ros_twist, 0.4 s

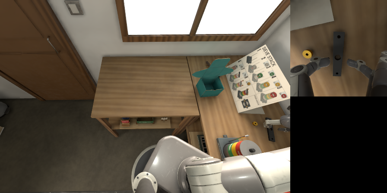R 622 -434 30, 0 0 -100, 24 -97 0, 46, tips 0 -36 158, 30 123 159, 0 33 160, -30 125 157. Base. Camera -4 190 876, 41 24 -88, 51 -86 0

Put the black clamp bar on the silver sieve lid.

twist: {linear: {x: -0.003, y: 0.001, z: -0.044}, angular: {x: 0.01, y: 0.03, z: 0.00}}
gripper: {position: 0.037}
thumb: {thumb_x: 0.000, thumb_y: 0.010, thumb_z: -0.003}
index: {index_x: 0.000, index_y: 0.000, index_z: 0.000}
middle: {middle_x: 0.000, middle_y: -0.013, middle_z: 0.000}
ring: {ring_x: 0.000, ring_y: 0.000, ring_z: 0.000}
cmd_vel: {linear: {x: 0.000, y: 0.000}, angular: {z: 0.000}}
